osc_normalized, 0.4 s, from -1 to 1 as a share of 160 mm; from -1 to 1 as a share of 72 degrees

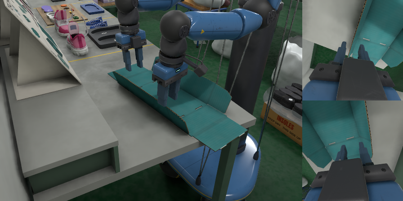R 471 -56 102, -2 11 -99, 100 -5 -3, 36. L 507 193 110, -2 -9 -100, -98 -18 3, 36. Base. Camera 931 723 558, -47 -68 -56, -83 56 0

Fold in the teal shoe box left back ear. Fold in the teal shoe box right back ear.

[0.325, -0.212, 0.019, -0.079, 0.021, -0.035, 0.04, 0.006, 0.237, -0.023, 0.059, 0.030, 0.037, 0.04, 0.000, 0.000, 0.000]
